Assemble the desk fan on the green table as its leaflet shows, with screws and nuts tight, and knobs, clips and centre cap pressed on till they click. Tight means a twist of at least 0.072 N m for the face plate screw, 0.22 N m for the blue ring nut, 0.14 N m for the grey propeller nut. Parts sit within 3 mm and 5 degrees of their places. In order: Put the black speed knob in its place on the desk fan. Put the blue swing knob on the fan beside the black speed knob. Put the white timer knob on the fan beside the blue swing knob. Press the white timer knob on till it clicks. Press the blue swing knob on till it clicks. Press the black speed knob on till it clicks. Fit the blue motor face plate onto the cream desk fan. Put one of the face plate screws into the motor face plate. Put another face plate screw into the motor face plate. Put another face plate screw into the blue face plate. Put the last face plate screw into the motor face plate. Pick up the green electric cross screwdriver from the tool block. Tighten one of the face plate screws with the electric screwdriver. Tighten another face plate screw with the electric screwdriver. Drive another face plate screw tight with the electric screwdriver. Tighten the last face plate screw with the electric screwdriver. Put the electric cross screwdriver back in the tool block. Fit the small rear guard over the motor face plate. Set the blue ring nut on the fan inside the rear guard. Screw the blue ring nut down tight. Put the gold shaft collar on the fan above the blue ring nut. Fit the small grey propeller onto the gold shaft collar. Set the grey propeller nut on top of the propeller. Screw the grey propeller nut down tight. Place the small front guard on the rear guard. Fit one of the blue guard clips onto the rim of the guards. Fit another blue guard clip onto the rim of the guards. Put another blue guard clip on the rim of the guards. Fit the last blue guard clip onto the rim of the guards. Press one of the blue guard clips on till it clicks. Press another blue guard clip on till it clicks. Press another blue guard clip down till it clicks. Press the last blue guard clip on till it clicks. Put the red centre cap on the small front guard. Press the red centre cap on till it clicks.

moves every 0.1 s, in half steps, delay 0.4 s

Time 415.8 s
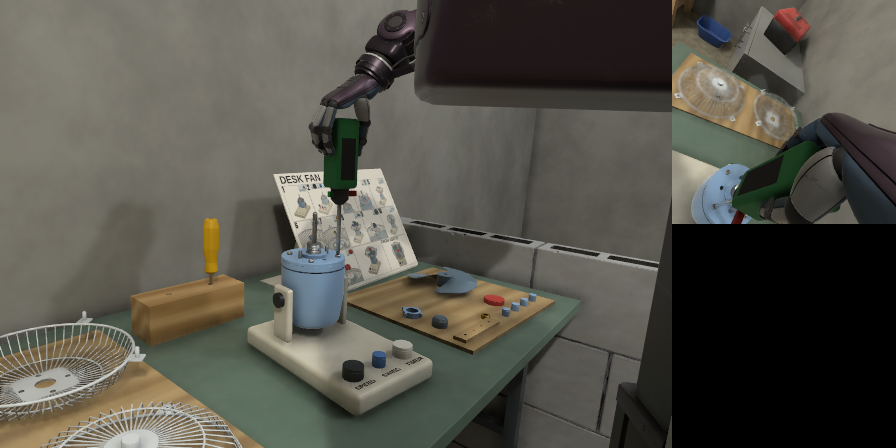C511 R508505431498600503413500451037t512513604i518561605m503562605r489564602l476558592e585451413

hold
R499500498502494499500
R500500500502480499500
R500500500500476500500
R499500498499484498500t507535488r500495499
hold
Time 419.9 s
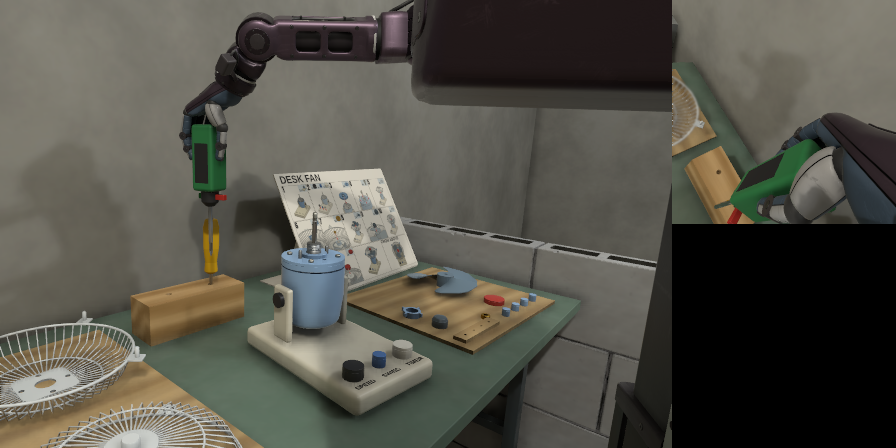C511 R448512441503600503410501543036t512513605i517562605m503562606r489562603l476558592e535466429

R467534503504516500500
R486526502
R496512500503502501500
R501502497
hold
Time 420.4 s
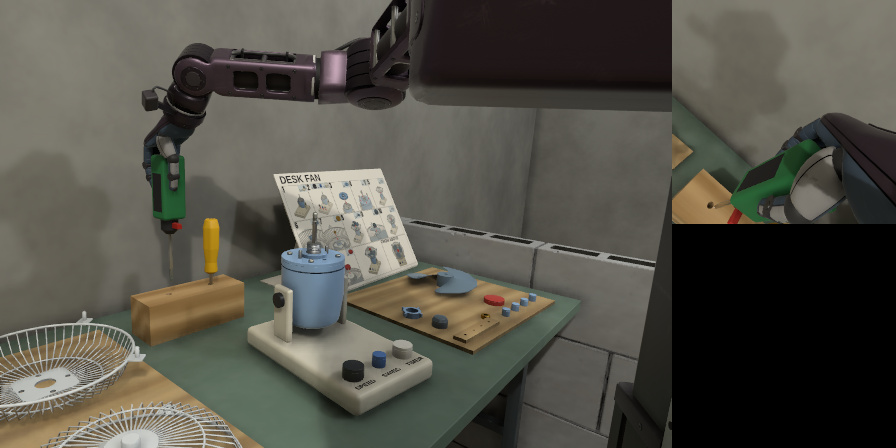C511 R432524443503600503424500565036t512513605i517562605m503562606r489562603l476558592e517478424

hold
hold
Rt502535488r501493498
R504494498
hold
hold
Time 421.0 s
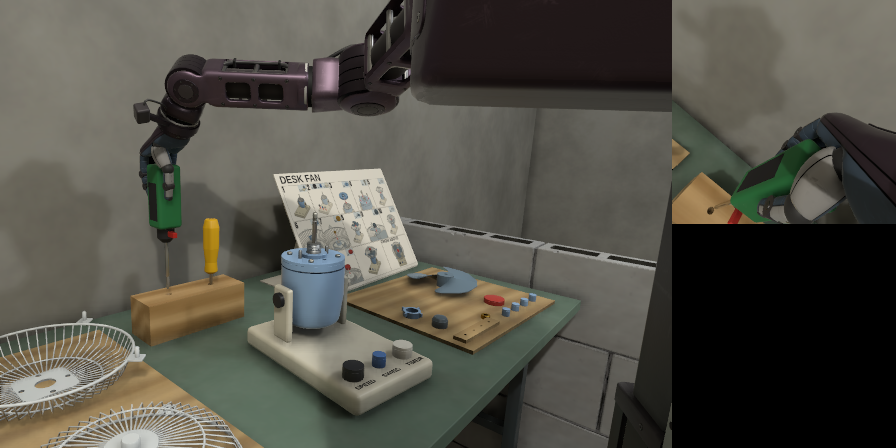C511 R431526443503600504424499565036t512513605i517562605m503562606r489562603l476558592e516480423

R503496497
hold
hold
R503494492
R504494490498500501500
R504494490
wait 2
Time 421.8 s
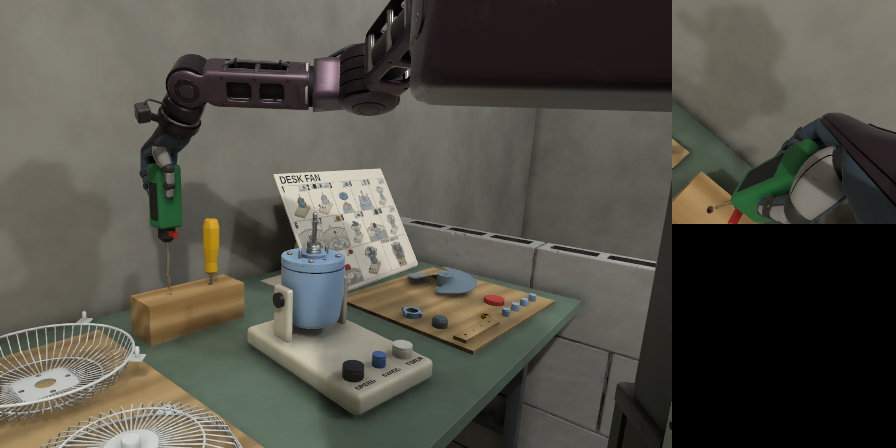C511 R432526443503600504424499565036t512513605i517562605m503562606r490562602l476558592e517479423

hold
R502512499
R504530498503500501500r500494498
R503548497
R503552497
R501554497
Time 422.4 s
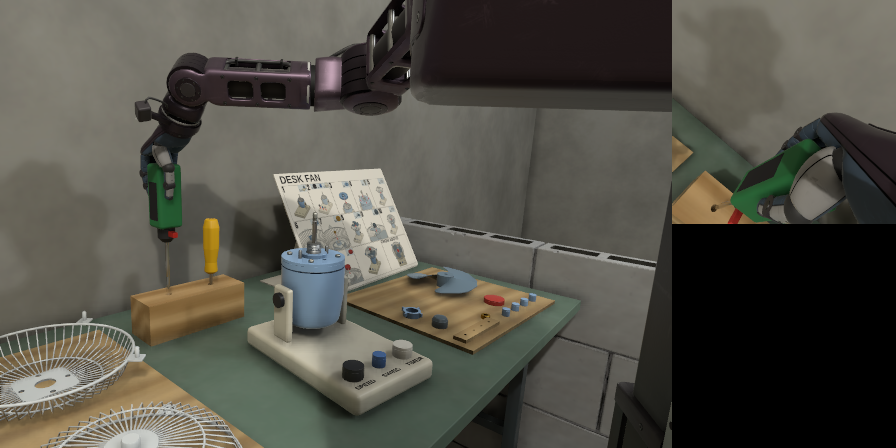C511 R432526442503600503424500565036t512513605i517562605m503562606r490562602l476558592e517479424

R501554497
R501544497
R503534497
R503516497
hold
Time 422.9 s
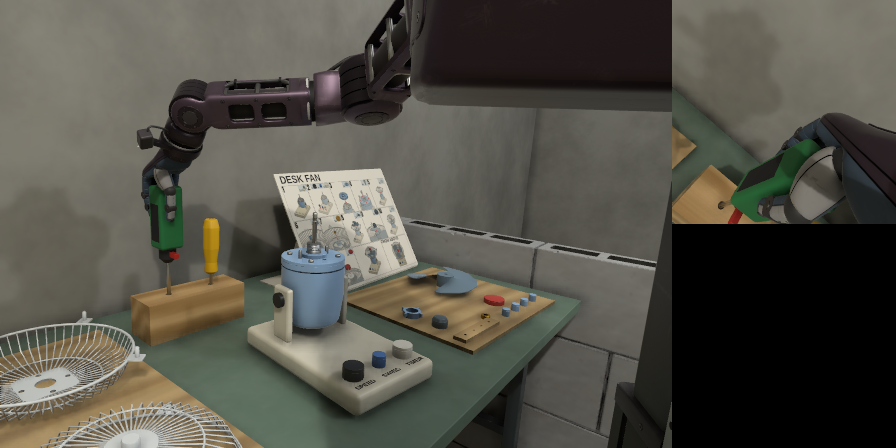C511 R432538442502600504424499565036t512513605i517562605m503562606r489562602l476558592e516485421

hold
hold
R501498497t501518496i500491498m500494498r500497500
Rt500500499i500499500m500499500r500499500
Rt500498500i500502500m500502500r500502500l500502500
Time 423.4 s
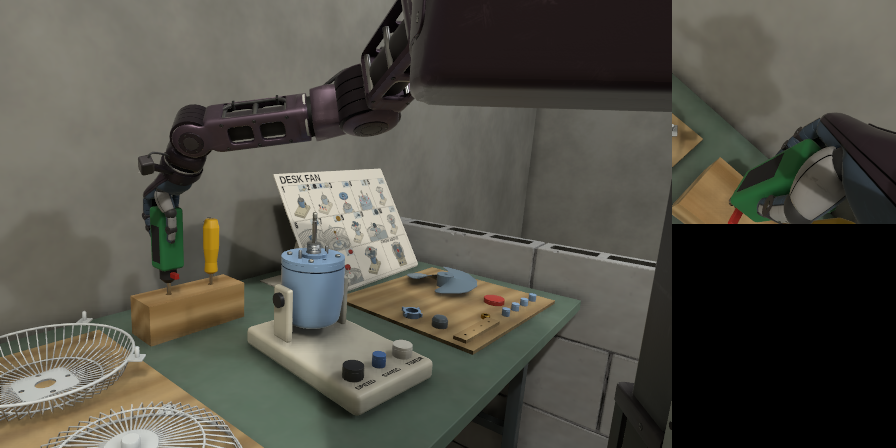C511 R432544442502600504424499565036t512513605i517562605m503562606r489562602l476558592e516487420

R501496497t500496500i500504500m500504500r500505500l500505500
Rt500492500i500511500m500511500r500510500l500514500
Rt500488500i500515500m500514500r500513500l499518499
Rt500492500i500510500m500510500l500514499
Rt500497500l501506499
Rt500501500l501502499
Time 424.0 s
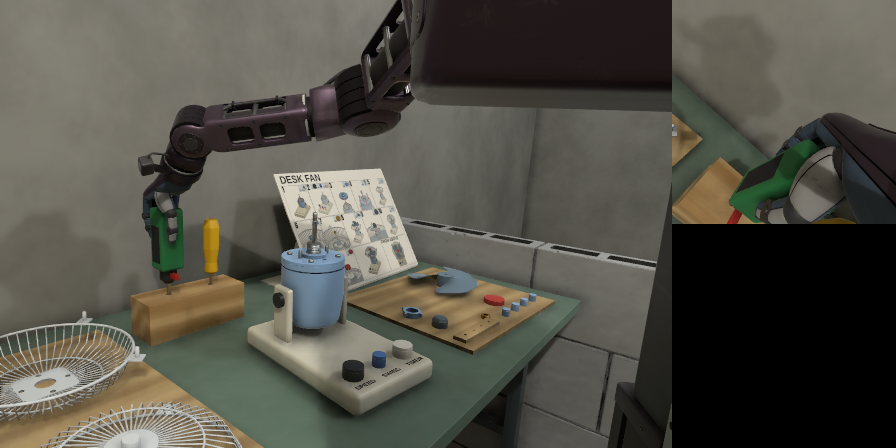C511 R432544442502600504424499565043t512509604i517565605m503565606r489565602l476561592e516487420

hold
Rt500501500
hold
hold
hold
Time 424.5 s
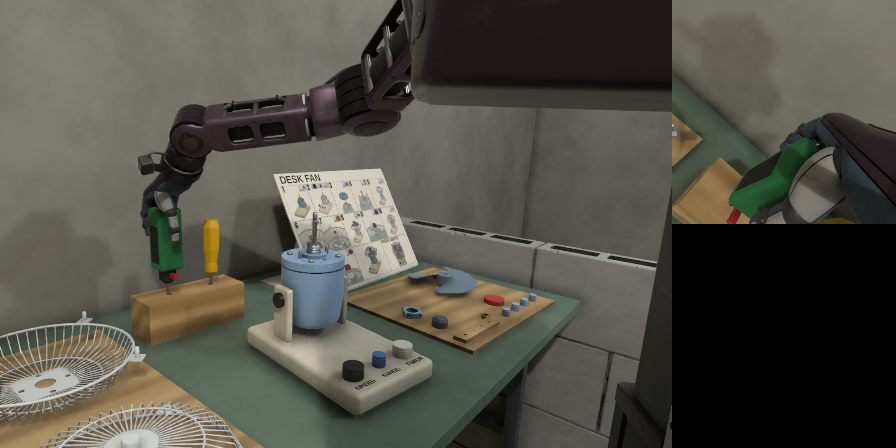C511 R432544442502600504424499565063t512501604i517577605m503577606r489577602l477577591e516487420

hold
R501496497
R501488497
R501472497
R501454497
R501434497
R501428497
R501432497
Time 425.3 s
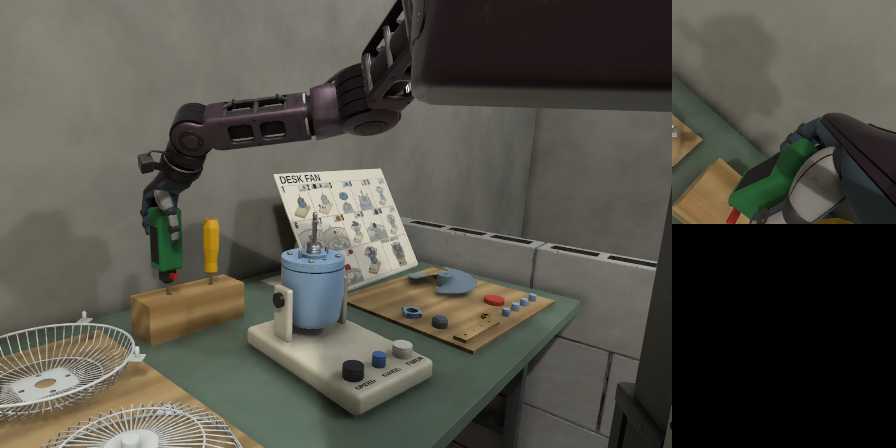C511 R432542442502600504424499565063t512501604i517577605m503577606r489577602l477576591e516486421

R499444498
R499458498
R499472498
R501486497
R501494497
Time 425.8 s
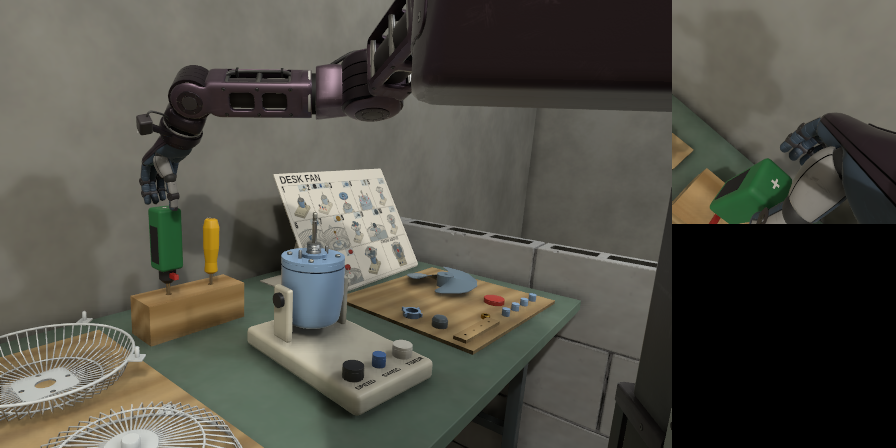C511 R432528442502600504424499565063t512501604i517577605m503577606r489577602l477576591e517481423

hold
hold
hold
hold
hold
hold
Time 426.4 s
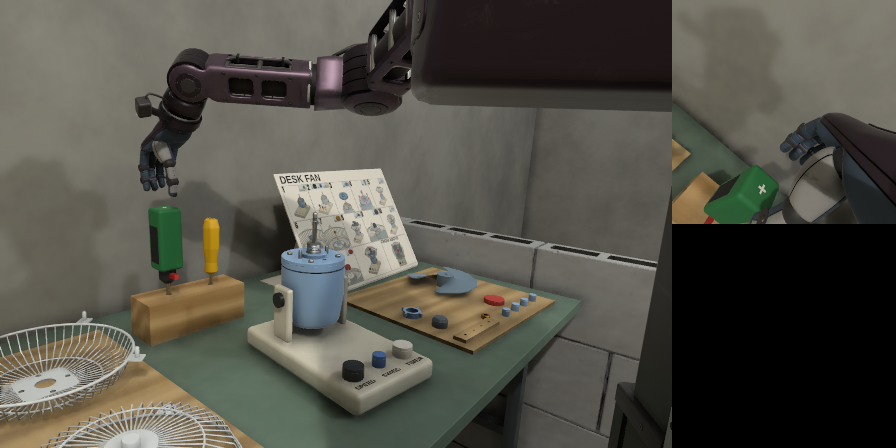C511 R432524442502600504424499565063t512501604i517577605m503577606r489577602l477576591e517479424

hold
Ri500501500
Rt500497500i501504500m501502499r500494499l500501500
Rt500493500i502508500m501506500r501474492l501486502
Rt500490499i502510499m502510500r502459472l505464492
Rt501491499i501506500m502511500r502465458l506457470
Ri501505499l503473459
Rl500492468
Rt500499500l499502487
Rr500500498l501500497
R499490498r500501497l501500498
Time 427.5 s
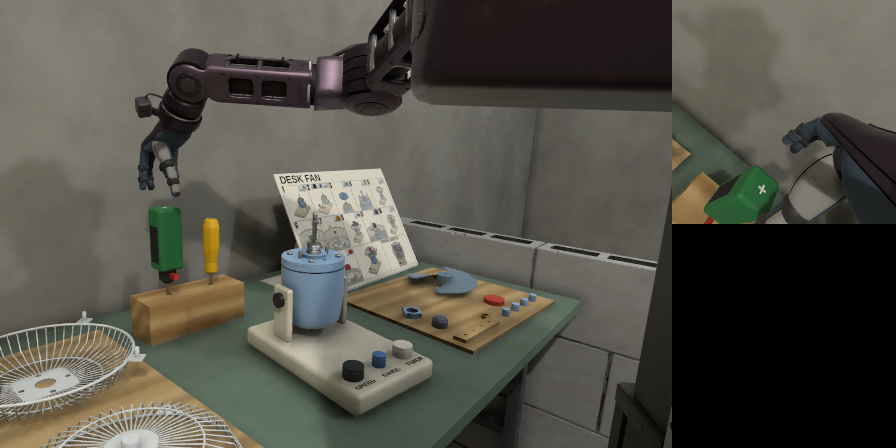C511 R432524442502600504424499565081t513490603i519588605m505588606r491534563l483531566e517479424

R499474498
R501456497r500500498e499478507
R501446497l500500499
R501446497
R501456497
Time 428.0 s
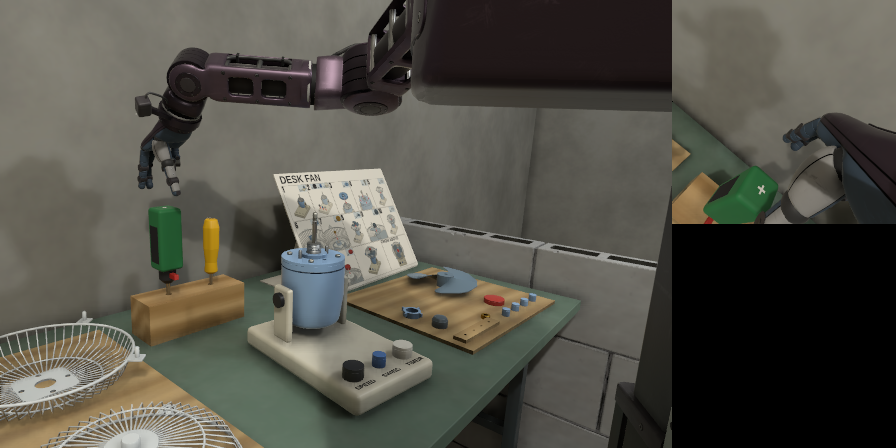C511 R432523442502600504424499565081t513489603i520589604m506589605r491534557l482533551e517479424

R501472497
R501486497
R501494497
hold
hold
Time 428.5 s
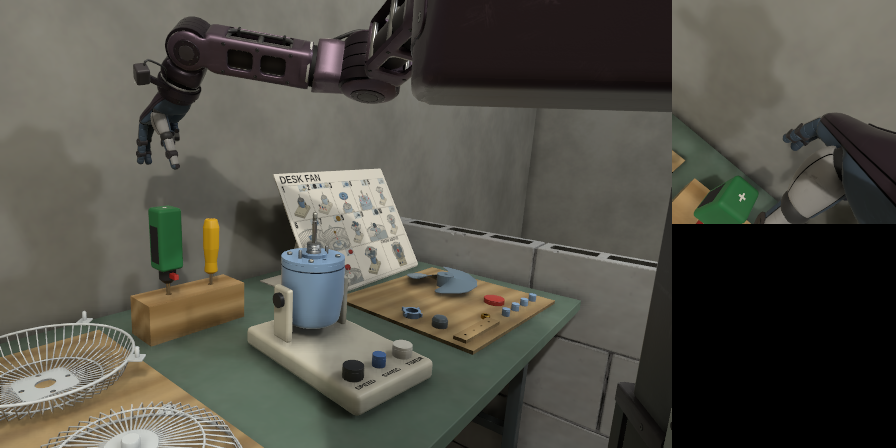C511 R432512442502600505424499565081t513489603i520589604m506589605r491534556l482533550e517475425

R500498496500498500500
R497496484500488500500
R493494464501470497500e502482506
R492492440499448494500e508468509
R499492420499430492500e512456512
R510494411497422493500e521454513
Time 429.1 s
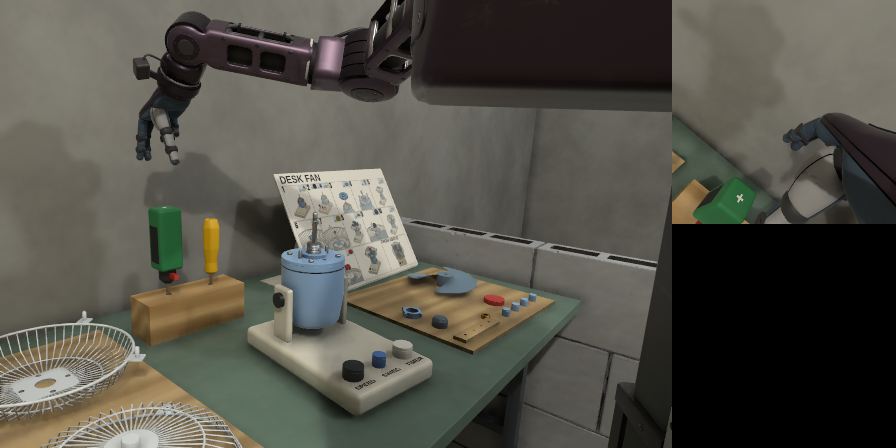C511 R432511441502600504423499564081t513489603i520589604m506589605r491534556l482533550e517474425

R521498406497418497500e527456512
R530500411494424501500e529458512
R535504420490434502500e533466510
R534504436489448505500e527472508
R528502453491464504500e527480506
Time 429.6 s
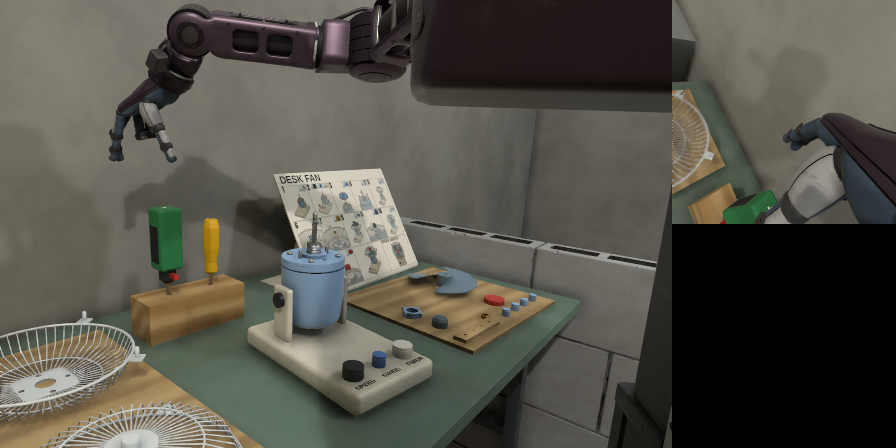C511 R432510424504600506401503516081t513489603i520589604m506589605r491534556l482533550e520465427

R517500473493478503500e514490503
R510500487e507496501
R502500495
hold
hold
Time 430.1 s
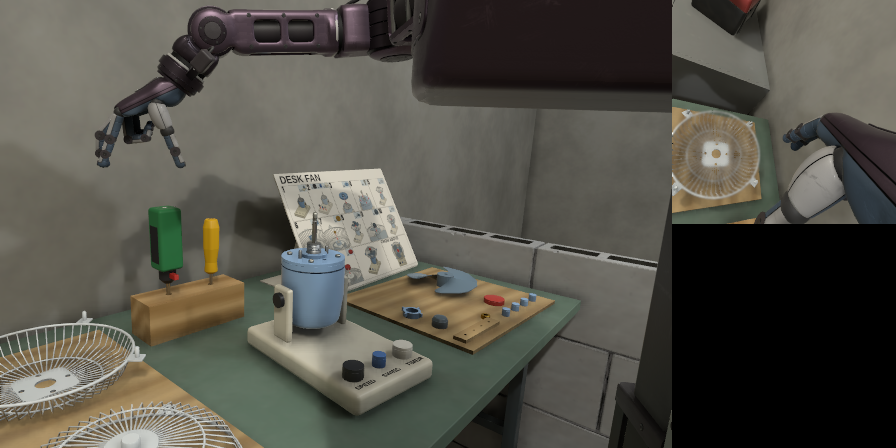C511 R439511411500600501403500477081t513489603i520589604m506589605r491534556l482533550e526459429

R499500498497508499500t500508501i500492501m500492500
R499502498497518497500t500512501i500488501m500488500
R501506497492528497500t500513501i500487501m500488500
R501508497490534498500t500512500i500489500m500488500
R502510499490538496500t500512500i500489500m500488500
R500512500490540496500t500512500i500489500m500488500
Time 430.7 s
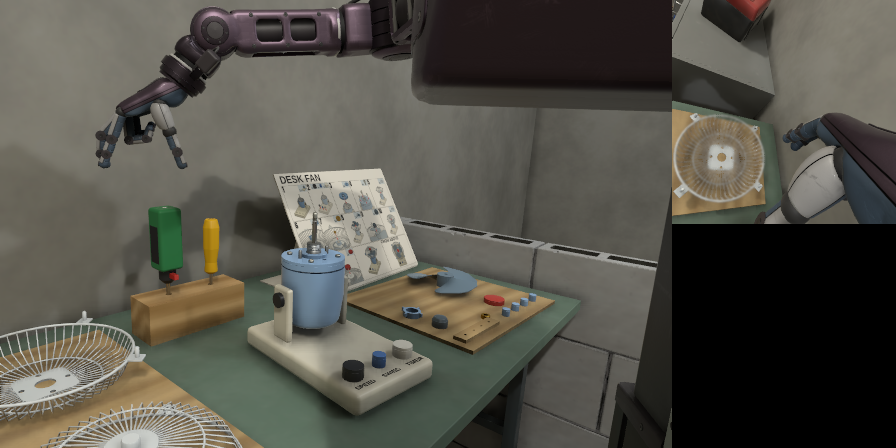C511 R439511411501600499402500478079t513493604i520585605m506585605r491534556l482533550e526459429

R500512500489542494500t500506500i500499500m500498500
R499512498487542495500t501516497i499494499m499494498r500500498l500501498
R499510498487542495500t500502500i500498500m500498500r500500499l500501500
R502512499490540496500t501513498i499490499m500490498r500501498l500500499
R502512499490542496500t499496501i501500500m500501501r500500501l500500501
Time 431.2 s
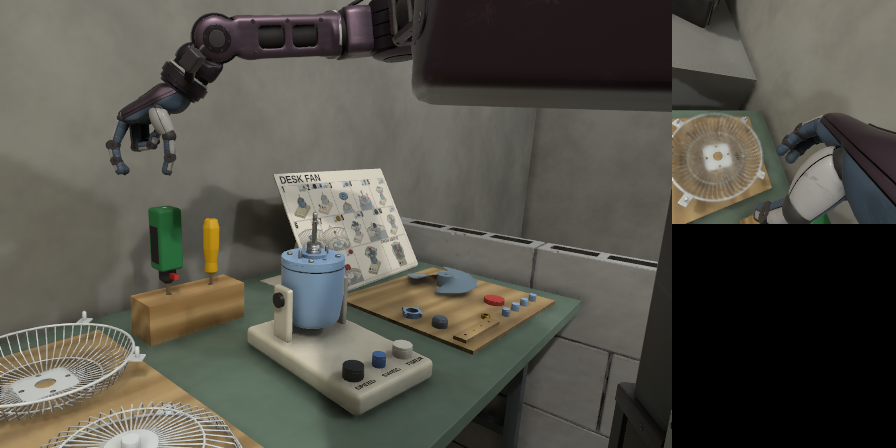C511 R439514411502599490400503507042t513512605i520566606m506567605r491534556l482533550e526460429

R502512499489542494500t499495501i500501500m500501501
R500510500487542495500m500503501
R500512500489540494500t500496500i500501500
R502512499490540496500
R501512497490540496500e488496498
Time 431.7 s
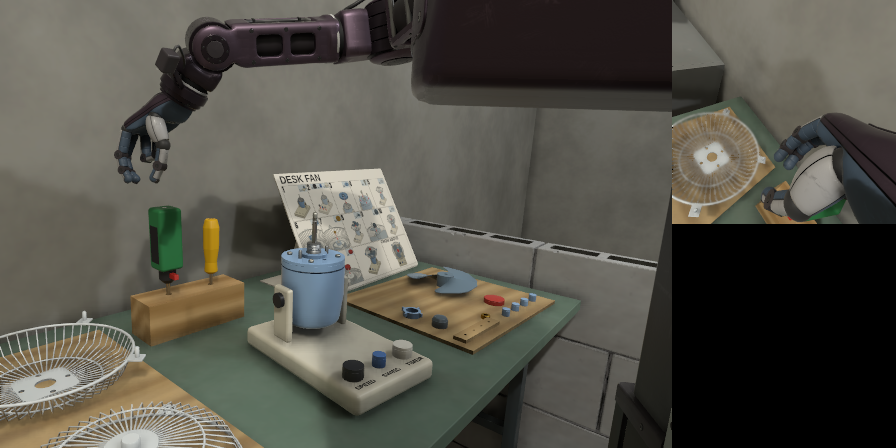C511 R439517411501598479409509540028t513521604i520561605m505562605r492534555l482533549e524461429

R502510499488542497500e486498497
R502510499489542494500
R502512499489540494500
R501512497489540494500
R502512499488540497500
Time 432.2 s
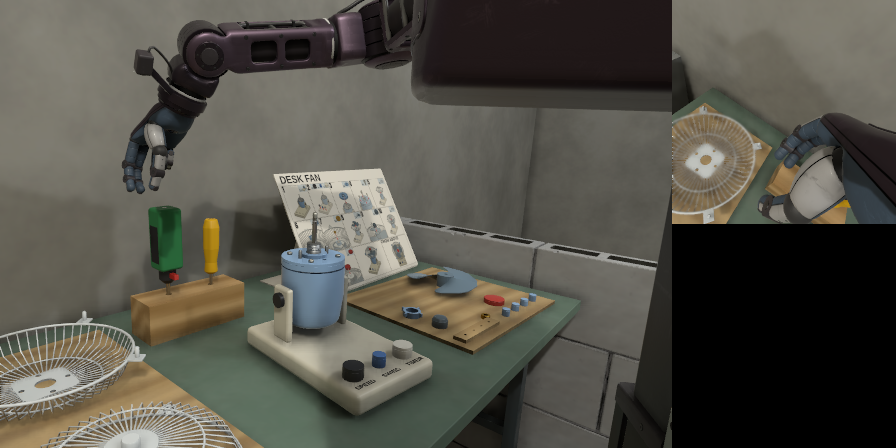C511 R439520411496595470427518566036t513515604i520564605m505564605r492534555l482533550e522462428

R502510499488542497500
R504512498489542494500
R503512497489542494500
R501512497489540494500
R501510497488540497500
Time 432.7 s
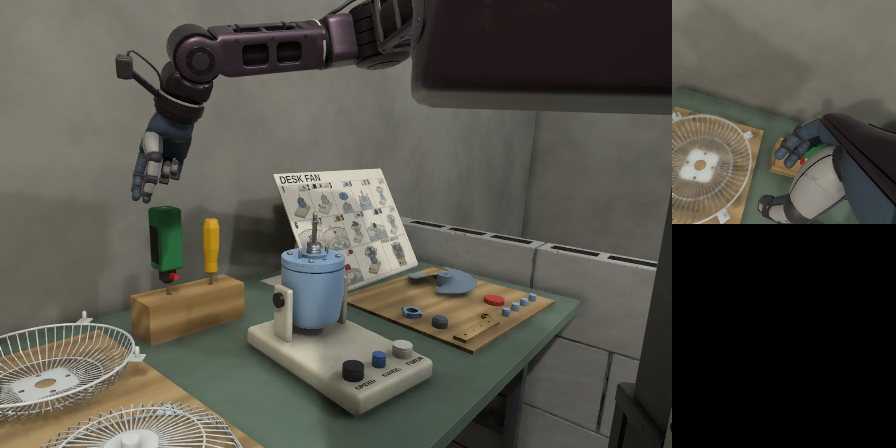C511 R439522411489592463454528584036t513515604i520564605m505564605r492534555l482533550e519463427

R502510499488540497500
R504512498489542494500
R504512498489542494500e485498495
R501512497489540494500e485492495
R501510497487540495500e483482496
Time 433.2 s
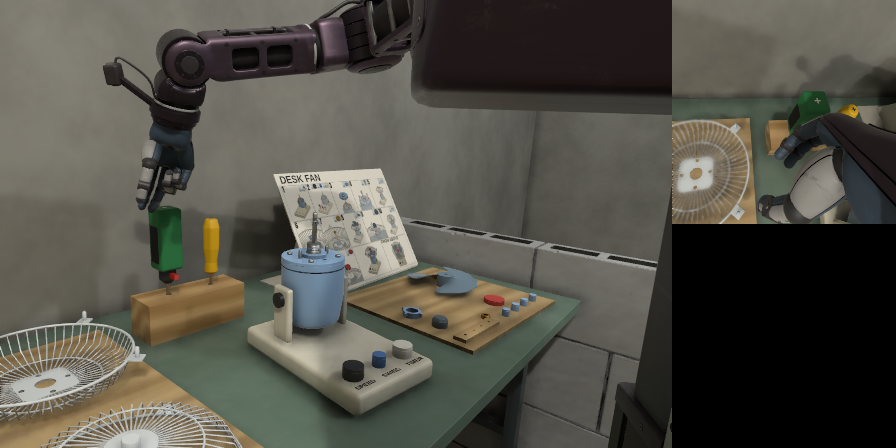C511 R439525411479589459485538591036t513515604i520564605m505564605r492534555l482533550e516465426

R503512497489540494500e481488495
R503510497490542496500e488490497
R503512497490540496500e485492495
R502510499487540495500e485494495
R503512497487540495500e490500496
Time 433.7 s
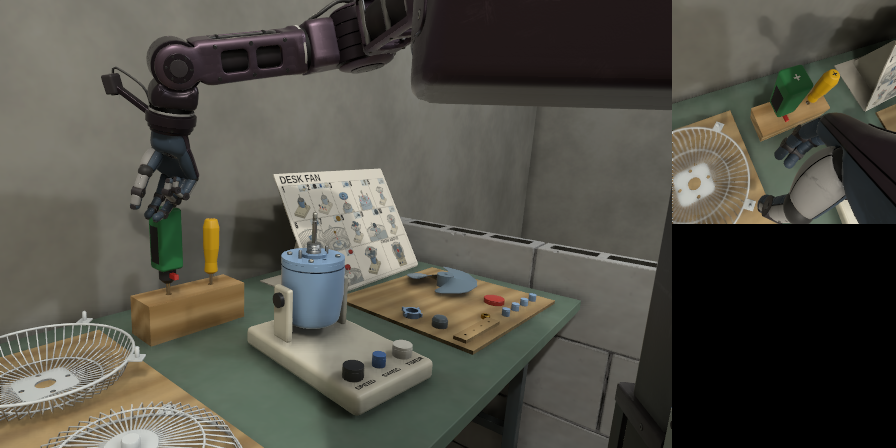C511 R439528411469586459518548586036t513515604i520564605m505564605r492534555l482533550e512463425

R503510497489542494500e490496496
R503512497490540496500e490494496
R501510497490540496500e492498497
R503510497490538496500e492504497
R503510497490534496500
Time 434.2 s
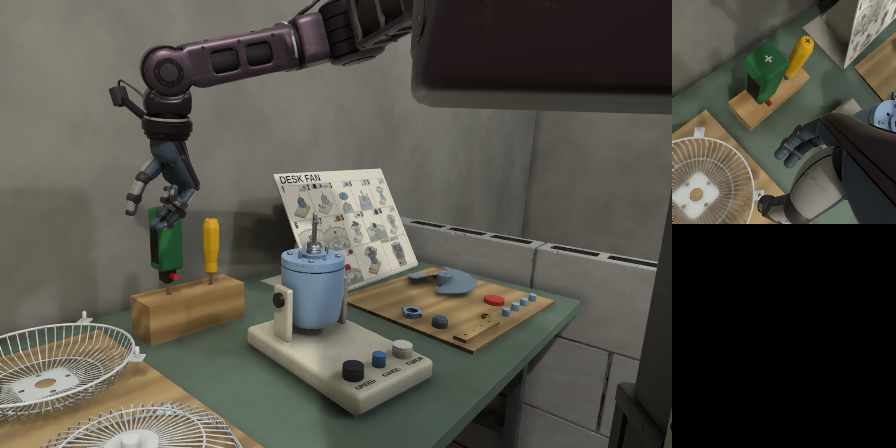C511 R439531411459583463546554570036t513515604i520564605m505564605r492534555l482533550e509462424

R503512497491528495500
R501520497495520498500
R501526497497510499500
R501522497
hold
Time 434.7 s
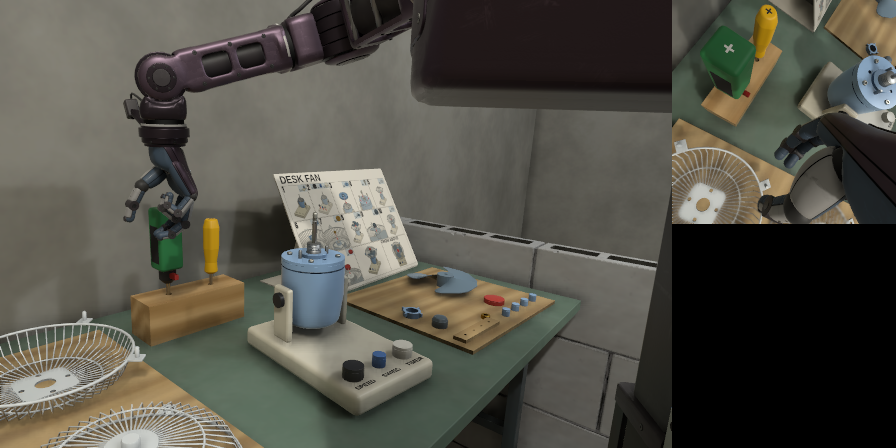C511 R439534411452582469567557547036t513515604i520564605m505564605r492534555l482533550e506463423

R501500497500500500500
R501498497
hold
R501502497
R501512497e500512500
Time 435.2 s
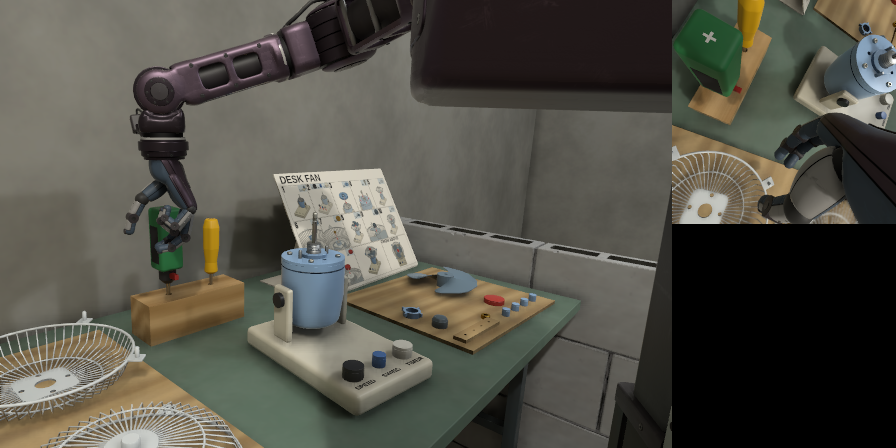C511 R439538411450582471570558542036t513515604i520564605m505564605r492534555l482533550e506465423

R501526497e500526500
R502544499e500542500
R502554499e497550499
R501554497e497550499
R501550497e500550500
R499544498e500548500
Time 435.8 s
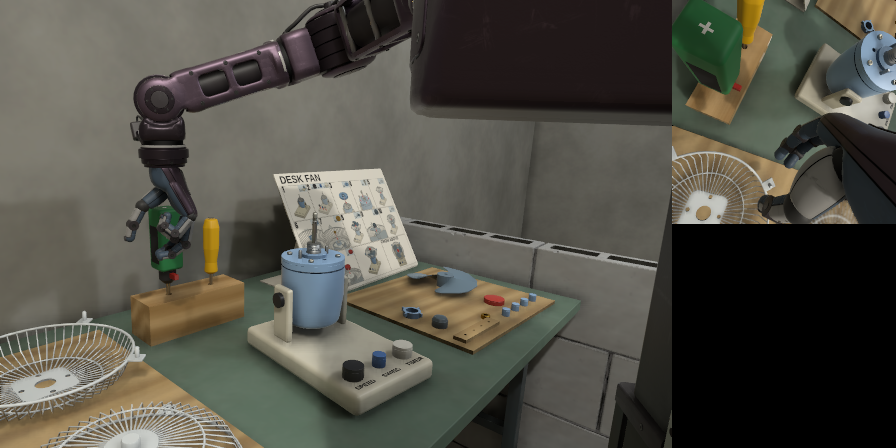C511 R439543411450582471570558542036t513515604i520564605m505564605r492534555l482533550e505469423

R502544499e500548500
R501540497e500542500
R501540497e500542500
R501538497e500542500
R502538499e500540500
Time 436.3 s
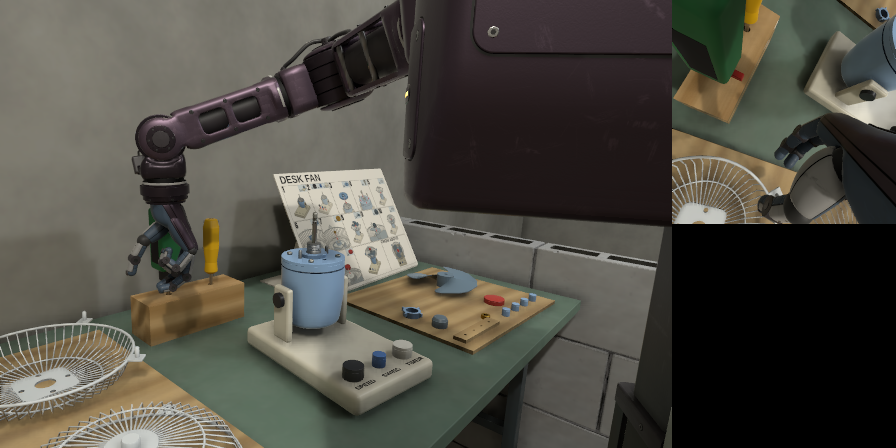C511 R439555411450582471570558542036t513515604i520564605m505564605r492534555l482533550e505480423

R502534499e501536502
R501536497e501540502
R501532497e503542503
R501522497e505530502
hold
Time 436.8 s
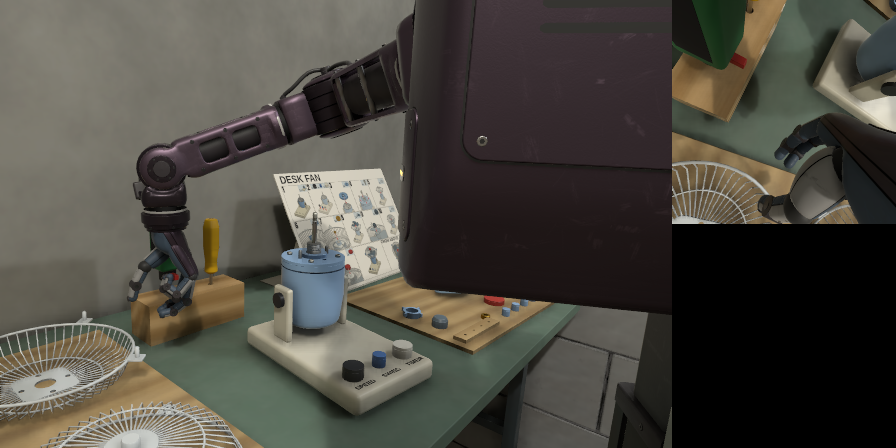C511 R439565411450582471570558542036t513515604i520564605m505564605r492534555l482533550e505490423

R501500497
hold
hold
R493514494
R486528488
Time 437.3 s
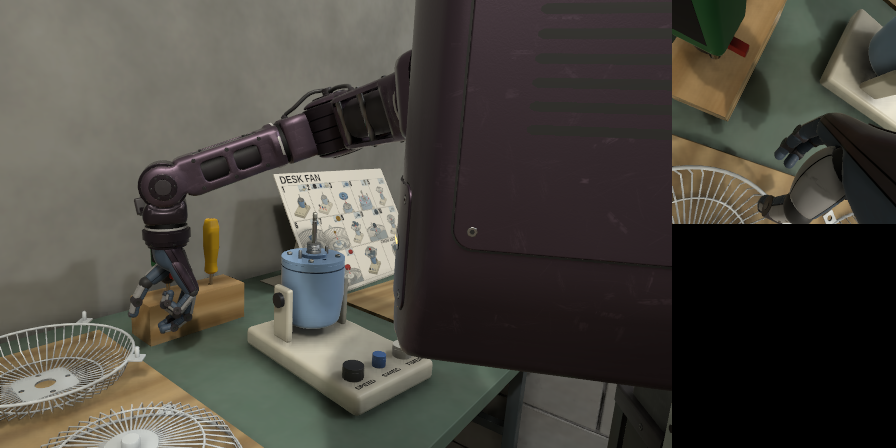C511 R439569411450582471570558542036t513515604i520564605m505564605r492534555l482533550e506495423

R478542483
R474544480
R478540483
R484528487
R491514493
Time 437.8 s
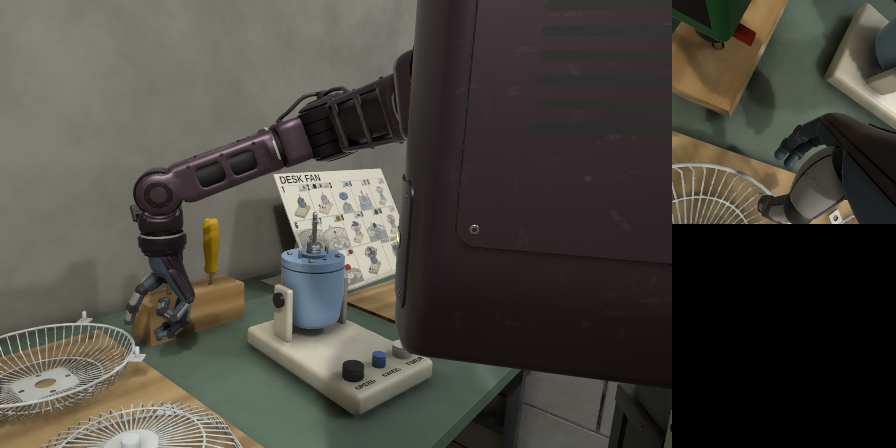C511 R437573409450582471570558542036t513515604i520564605m505564605r492534555l482533550e502498421

hold
hold
hold
Rt500505500i500495500m500495500
R501500497
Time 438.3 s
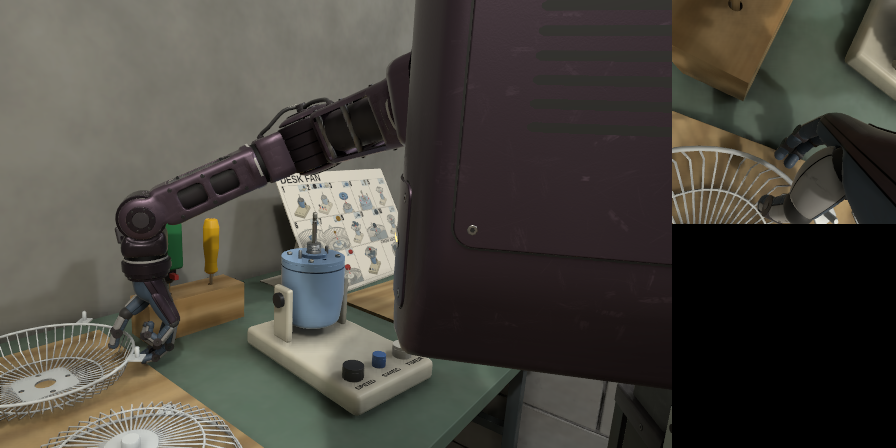C511 R433580407451582471570558542036t513515604i520564605m505564605r492534555l482533550e498501418

Rm500495500
Rt500504500i500496500m500495500
Rt500503500i500496500m500495500
Rt500503500i500496500m500495500
Rt500504500i500496500m500495500
Ri500496500m500495500
